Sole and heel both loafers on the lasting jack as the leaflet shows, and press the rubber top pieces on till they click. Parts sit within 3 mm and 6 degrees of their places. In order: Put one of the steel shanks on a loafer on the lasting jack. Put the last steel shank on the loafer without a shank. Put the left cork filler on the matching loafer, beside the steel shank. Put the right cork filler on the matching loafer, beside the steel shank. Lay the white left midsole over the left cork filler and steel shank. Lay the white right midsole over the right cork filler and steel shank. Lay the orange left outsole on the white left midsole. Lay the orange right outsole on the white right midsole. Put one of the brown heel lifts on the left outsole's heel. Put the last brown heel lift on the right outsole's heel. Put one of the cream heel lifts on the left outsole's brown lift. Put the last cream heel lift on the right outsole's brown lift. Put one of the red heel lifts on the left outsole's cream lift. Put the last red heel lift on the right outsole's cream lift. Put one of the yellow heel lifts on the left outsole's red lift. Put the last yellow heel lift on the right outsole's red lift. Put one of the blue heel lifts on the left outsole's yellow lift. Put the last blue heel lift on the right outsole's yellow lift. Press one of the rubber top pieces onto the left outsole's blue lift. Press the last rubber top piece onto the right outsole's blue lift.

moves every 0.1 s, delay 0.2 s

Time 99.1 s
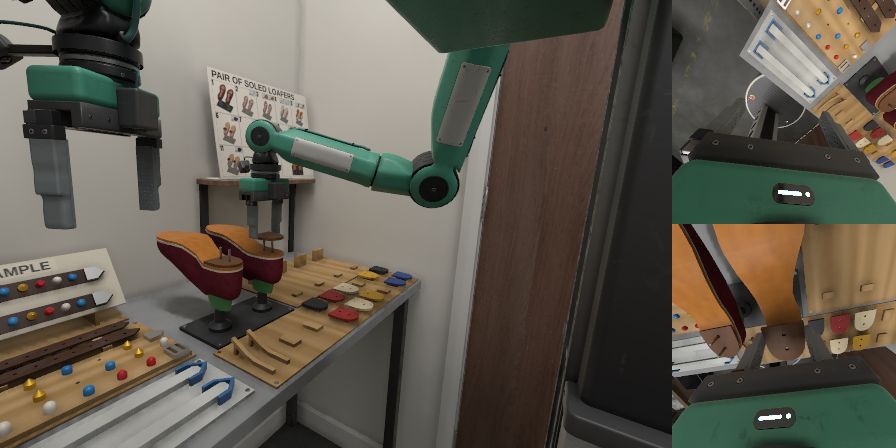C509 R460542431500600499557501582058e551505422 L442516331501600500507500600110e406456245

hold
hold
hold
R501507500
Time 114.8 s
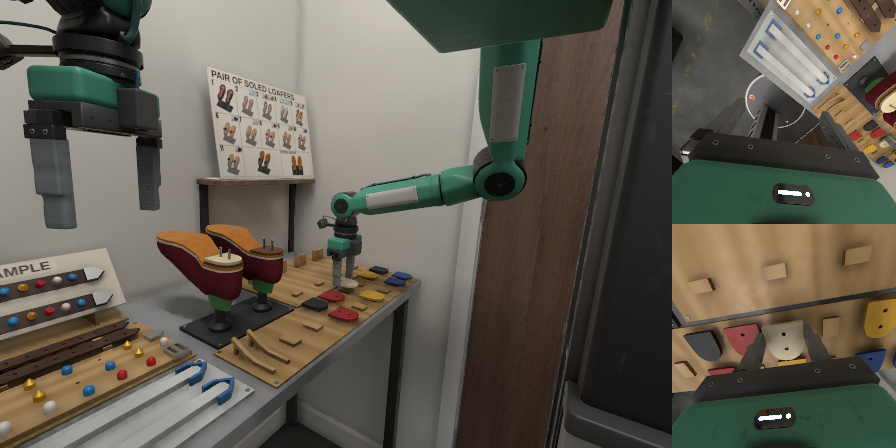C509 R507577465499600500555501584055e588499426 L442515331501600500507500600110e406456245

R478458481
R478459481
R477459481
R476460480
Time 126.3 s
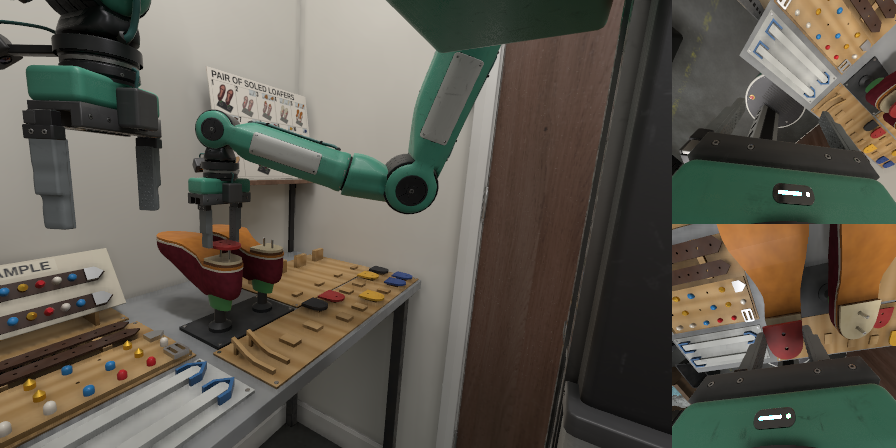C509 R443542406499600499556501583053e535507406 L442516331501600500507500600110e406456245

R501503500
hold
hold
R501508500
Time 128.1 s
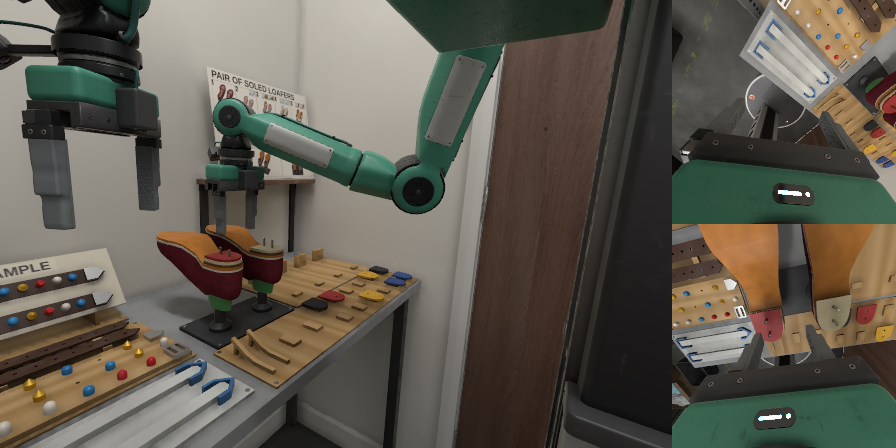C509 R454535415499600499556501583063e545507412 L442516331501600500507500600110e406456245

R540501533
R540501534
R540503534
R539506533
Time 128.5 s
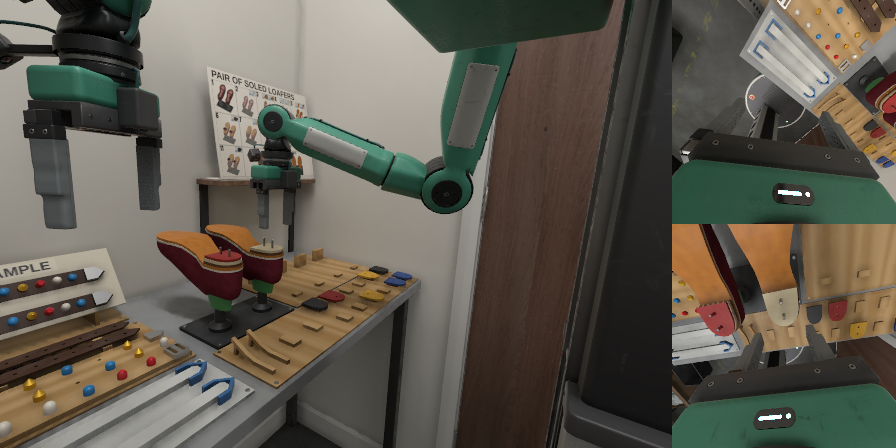C509 R472535429499600499556501583063e562506419 L442516331501600500507500600110e406456245

R536517530
R531528526
R524539520
R517546514
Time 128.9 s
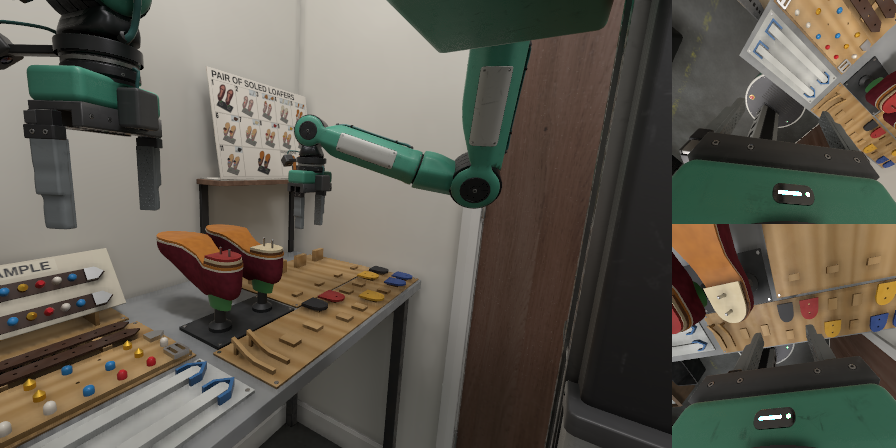C509 R486538442499600499556501583063e575503423 L442515331501600500507500600110e406456245

R513549510
R512548509
R510544508
R508536506
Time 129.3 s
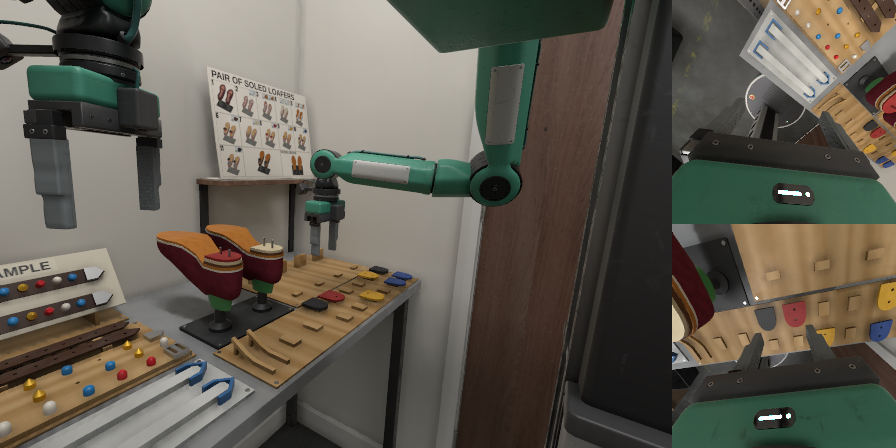C509 R495560449500600499556501583063e584502421 L442516331501600500507500600110e406456245

R506526504
R504516502
R502507501
R502502500
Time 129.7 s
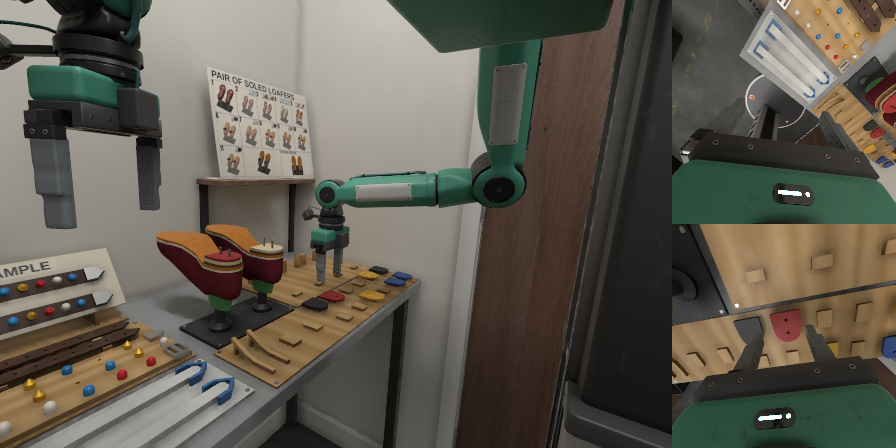C509 R498574452500600499556501583063e584503419 L442516331501600500507500600110e406456245

hold
hold
hold
hold
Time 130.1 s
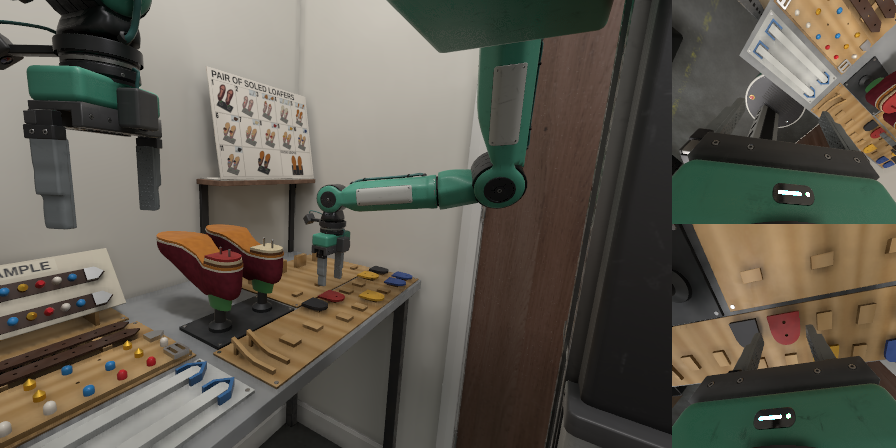C509 R499575452499600499556501583063e584503419 L442516331501600500507500600110e406456245

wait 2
R500513500
R500525500500499500500
R500524500
R500517500
R501510499
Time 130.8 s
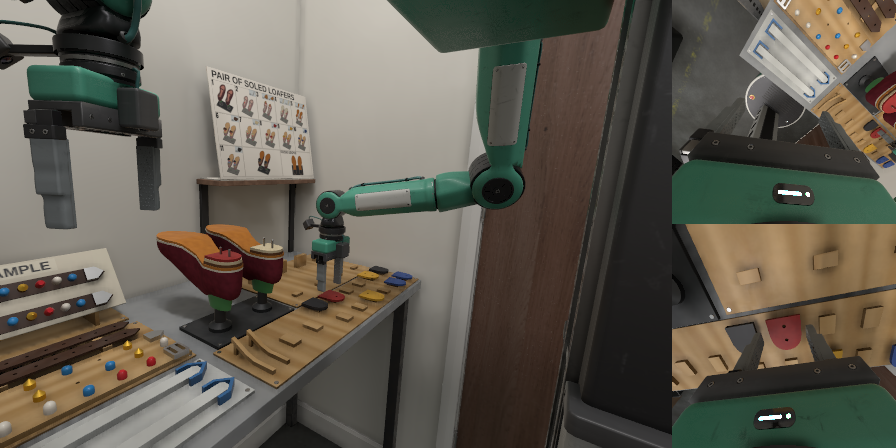C509 R499582452500600499555501583063e581504419 L442516331501600500507500600110e406456245

hold
hold
R501500499501500500480
hold
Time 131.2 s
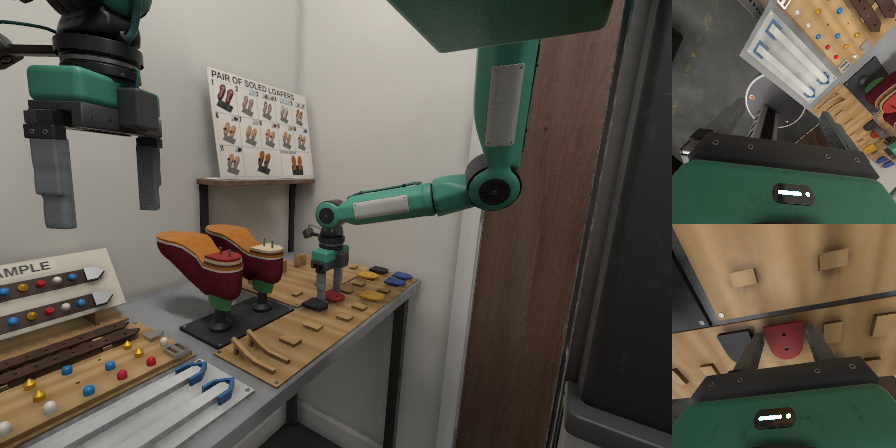C509 R499585452500600499555501583063e581504418 L442515331501600500507500600110e406456245

hold
hold
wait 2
R500485499
R499468498
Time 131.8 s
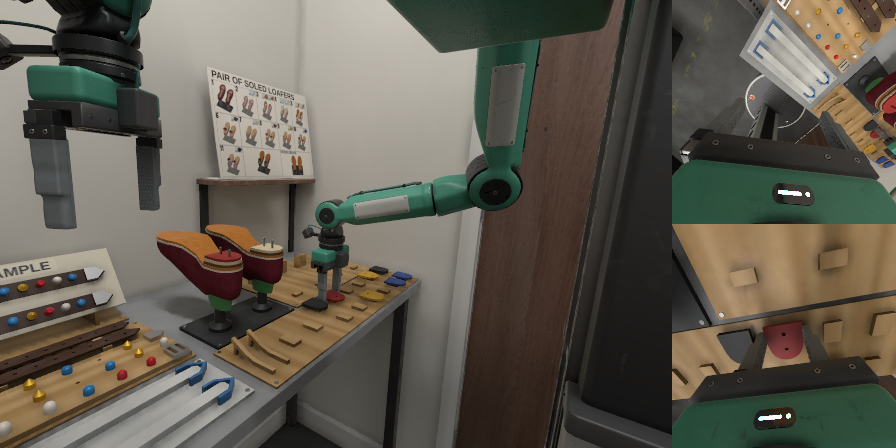C509 R499585452500600500555500583053e581504418 L442516331501600500507500600110e406456245

R495457496
R491451494
R489449493
R488448492
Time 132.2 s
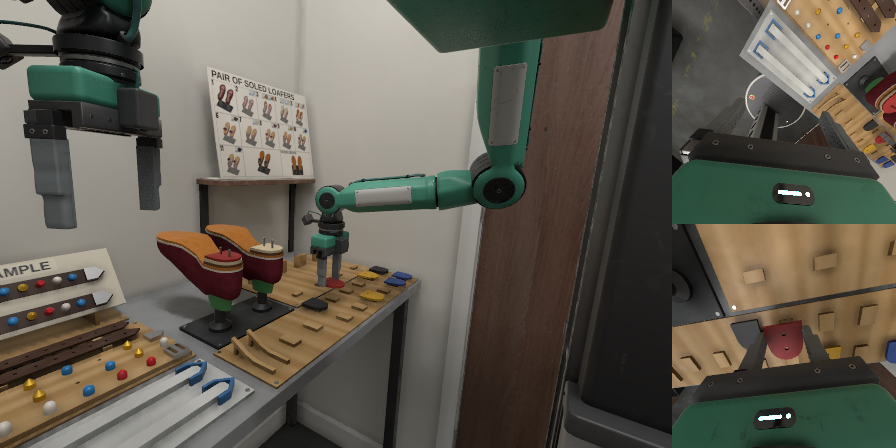C509 R497573451499600500555500583053e583503419 L442515331501600500507500600110e406456245

R487450491
R484452490
R475460485
R466471479
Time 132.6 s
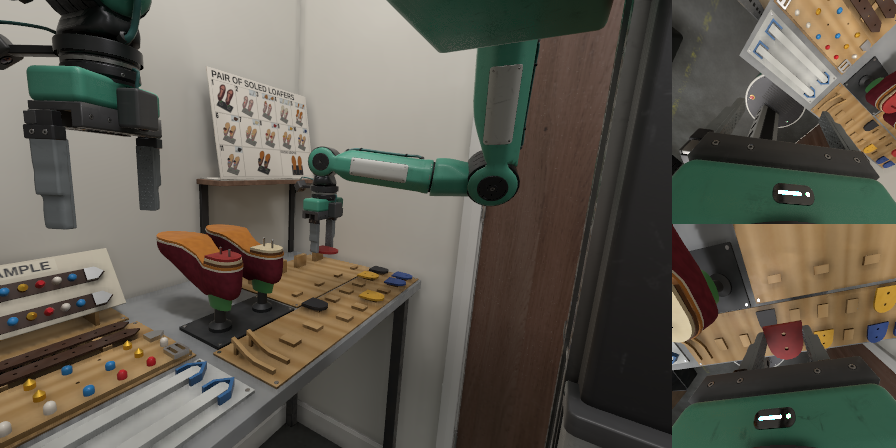C509 R491548448499600500555500583053e579502424 L442516331501600500507500600110e406456245

R459486475
R456498474
R460504476
R466505479
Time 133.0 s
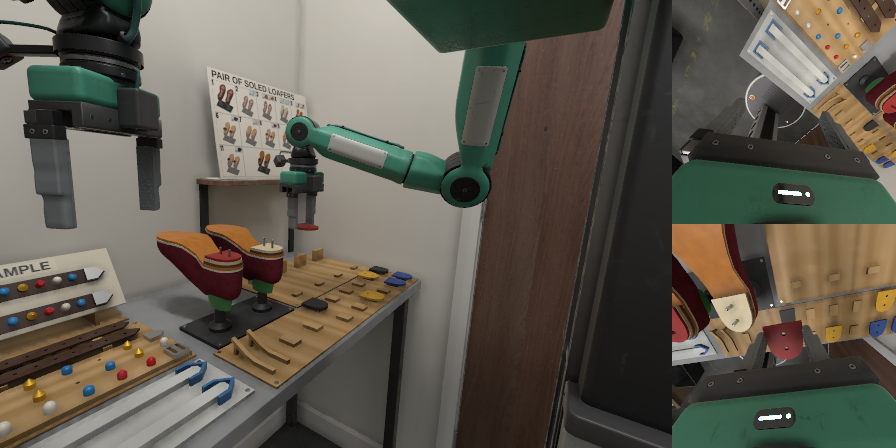C509 R475538439500600500555500583053e561505422 L442516331501600500507500600110e406456245

R477505485
R486503491
R494501496
hold
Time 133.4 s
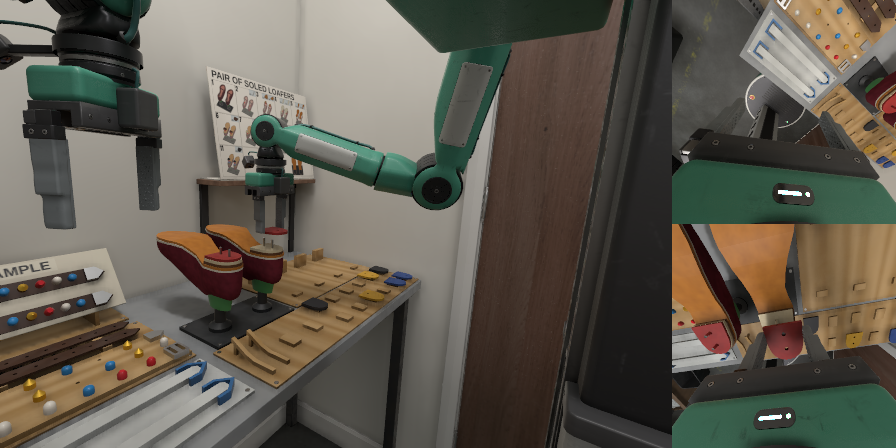C509 R461539431500600500555500583053e550506419 L442516331501600500508500600110e406456245

R501501499
hold
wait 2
R501504500
R501508501
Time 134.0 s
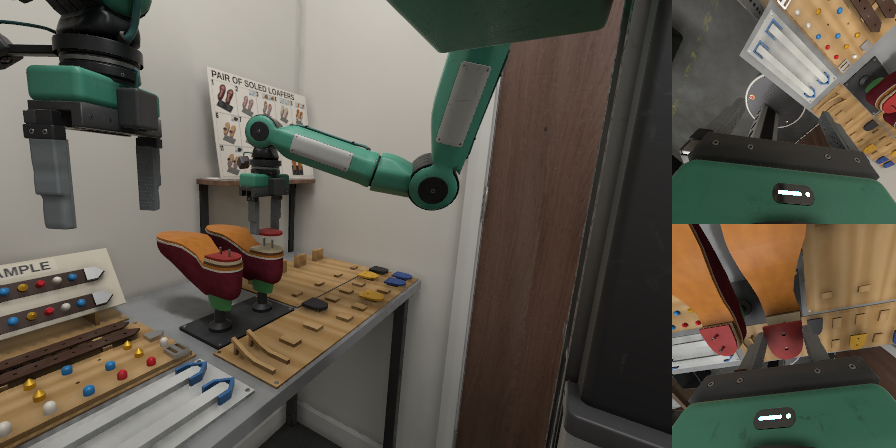C509 R460539431500600500555500583053e550506419 L442516331501600500507500600110e406456245

R501508500
R501507500
R500506500
R500505500
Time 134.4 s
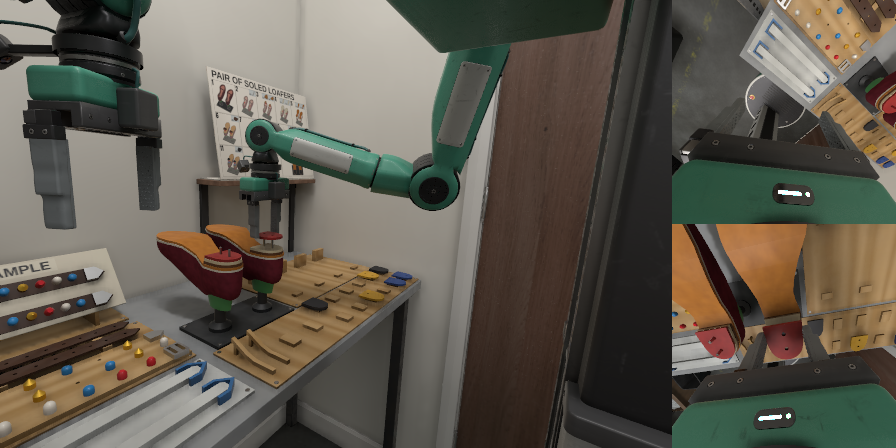C509 R460542431500600500555500583053e550506419 L442516331501600500507500600110e406456245

R501503500
hold
hold
hold
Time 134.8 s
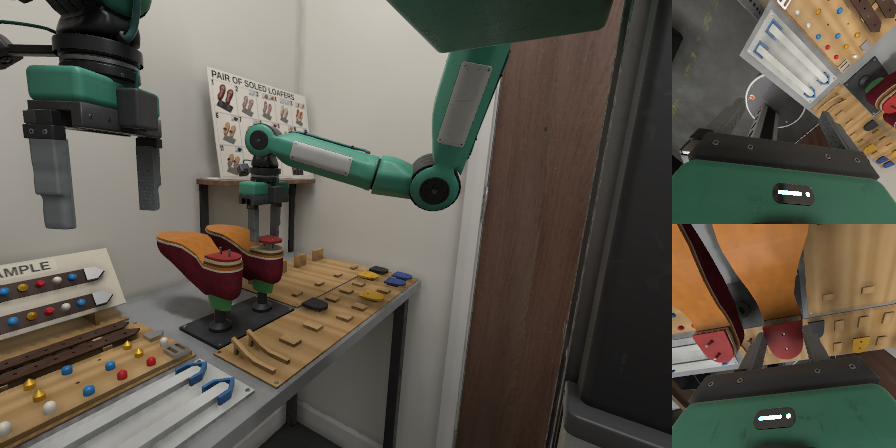C509 R460544431500600500555500583053e550506418 L442516331501600500507500600110e406456245

R501508499
R501514499500500500510
R501510500
R501503500
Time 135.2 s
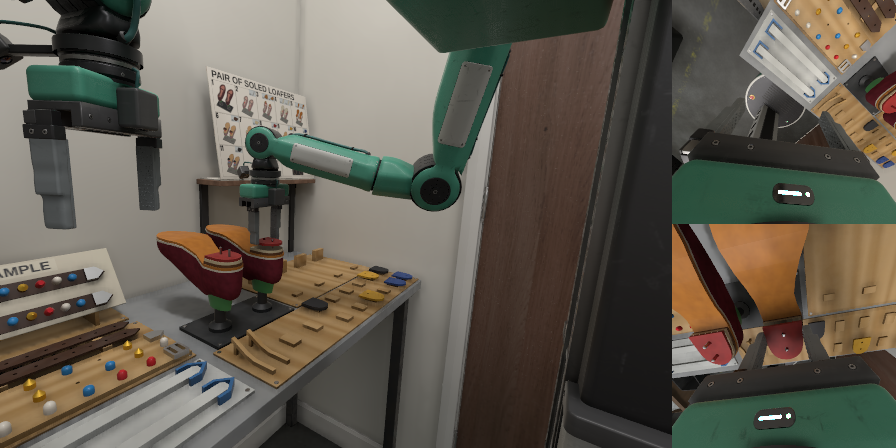C509 R460546431500600500555500583053e551506418 L442516331501600500507500600110e406456245

hold
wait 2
R501486500
R504473501
R514472505
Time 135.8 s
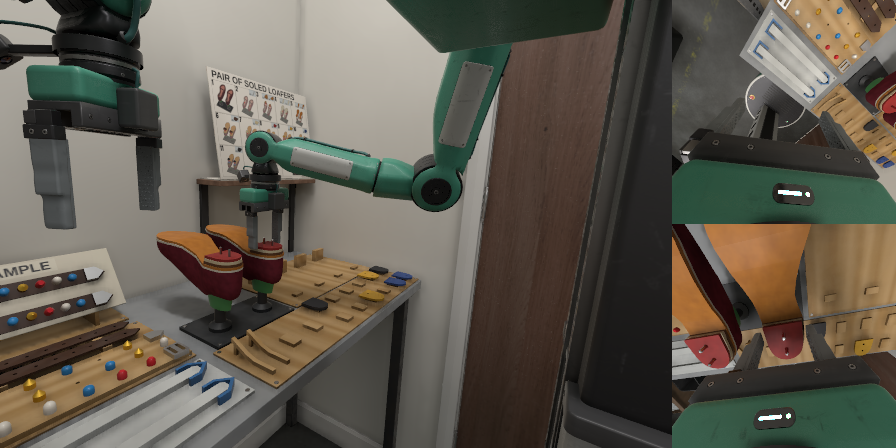C509 R460545431500600500555500583063e551506418 L442516331501600500507500600110e406456245

R526478509
R537487514
R545497517500500500497
R549503519
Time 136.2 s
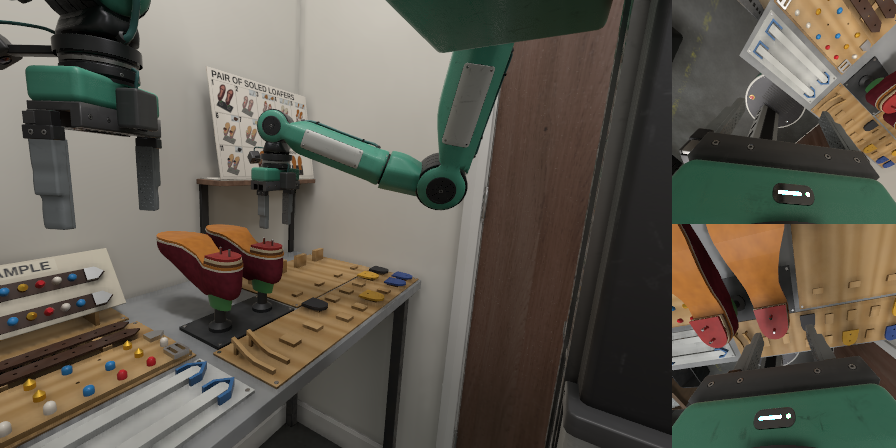C509 R470535435499600500555500583063e559505421 L442516331501600500508500600110e406456245

R548507519
R546514518
R543522517
R539530515
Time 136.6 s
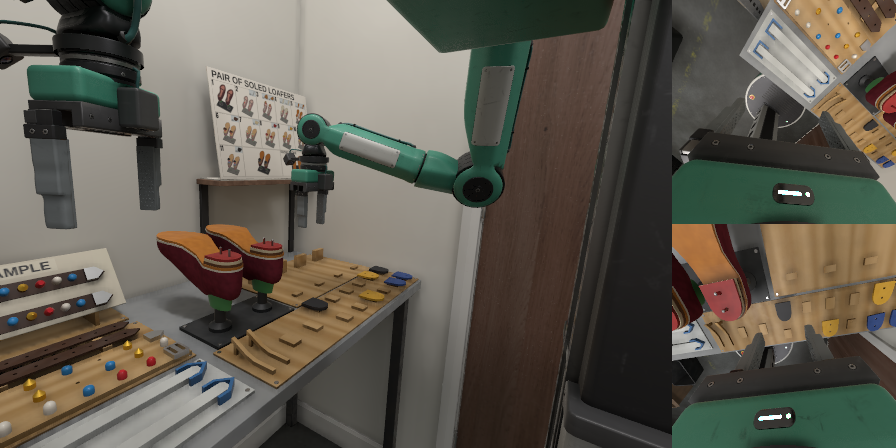C509 R491538442499600500555500583060e580502423 L442515331501600500507500600110e406456245

R536536514
R533538513
R532539512
R532539512500501500500
